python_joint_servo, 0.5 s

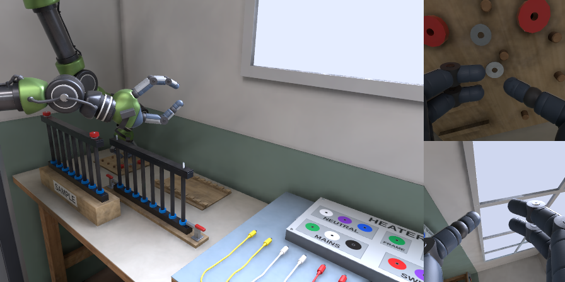R joints 0 -48 141 0 -28 0, 404 -221 473, 97 0 25, -25 0 97, 30, tips 0 -24 146, 12 23 147, -12 23 147. L joints 40 13 54 -23 -100 -34, 331 486 32, 0 1 -100, -100 -5 0, 18, tips 0 18 130, 12 -17 131, -12 -17 131. Torso joints 801. Base. Camera 233 -933 619, 34 88 -34, 94 -34 3
right.servo_j([0.002, -0.841, 2.462, -0.003, -0.492, 0.003])
right.gripper.move(0.030)
right.move_thumb(0.000, -0.024, 0.146)
right.move_index(0.012, 0.023, 0.147)
right.move_middle(-0.012, 0.023, 0.147)
left.servo_j([0.693, 0.220, 0.945, -0.405, -1.740, -0.589])
left.gripper.move(0.018)
left.move_thumb(0.000, 0.018, 0.130)
left.move_index(0.012, -0.017, 0.131)
left.move_middle(-0.012, -0.017, 0.131)
torso.move(0.801)
base.move(0.000, 0.000, 0.000)

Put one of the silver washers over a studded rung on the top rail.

right.servo_j([0.006, -0.840, 2.462, 0.006, -0.492, -0.006])
left.servo_j([0.704, 0.273, 0.784, -0.399, -1.640, -0.560])
left.gripper.move(0.017)
